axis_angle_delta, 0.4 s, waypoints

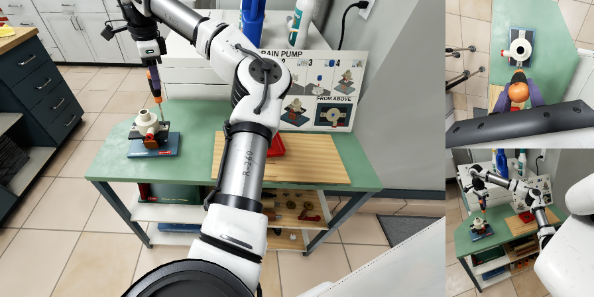R 824 -73 270, -1 2 -100, 100 -4 -1, 31. Base. Head -24 48. Camera 242 -31 590, 61 -27 -74, -40 -92 0

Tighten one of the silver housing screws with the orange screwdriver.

position: 0.5 0.2 0.0; rotation: 0.00 -0.02 1.00 56.0; gripper: 2.2
base: 0.0 0.0 0.0
